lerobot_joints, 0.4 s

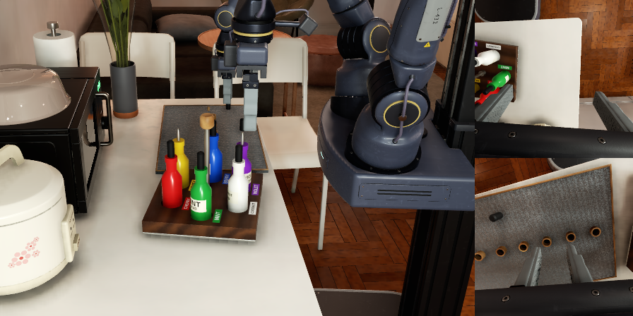R joints -31 35 -42 114 5 37 -8, 414 -233 902, 0 1 -100, 3 100 1, 34. L joints 0 -2 -16 99 -20 78 -12, 349 383 1110, 0 0 -100, 0 100 0, 110. Torso joints 529. Base. Camera 348 1308 1474, 2 -90 -44, -100 -3 2
{"right_j1.pos": -30.5, "right_j2.pos": 34.8, "right_j3.pos": -42.4, "right_j4.pos": 113.6, "right_j5.pos": 5.2, "right_j6.pos": 37.2, "right_j7.pos": -8.1, "right_grip.pos": 30, "left_j1.pos": -0.4, "left_j2.pos": -1.8, "left_j3.pos": -16.0, "left_j4.pos": 98.7, "left_j5.pos": -20.2, "left_j6.pos": 78.2, "left_j7.pos": -12.3, "left_grip.pos": 100, "t1.pos": 529.2, "forward.pos": 0.0, "left.pos": 0.0, "turn_left.pos": 0.0}

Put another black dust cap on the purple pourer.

{"right_j1.pos": -13.6, "right_j2.pos": 33.8, "right_j3.pos": -41.4, "right_j4.pos": 115.6, "right_j5.pos": 6.0, "right_j6.pos": 30.2, "right_j7.pos": -24.8, "right_grip.pos": 30, "left_j1.pos": -0.4, "left_j2.pos": -1.8, "left_j3.pos": -16.0, "left_j4.pos": 98.7, "left_j5.pos": -20.3, "left_j6.pos": 78.2, "left_j7.pos": -12.2, "left_grip.pos": 100, "t1.pos": 529.1, "forward.pos": -0.1, "left.pos": -0.1, "turn_left.pos": 0.0}
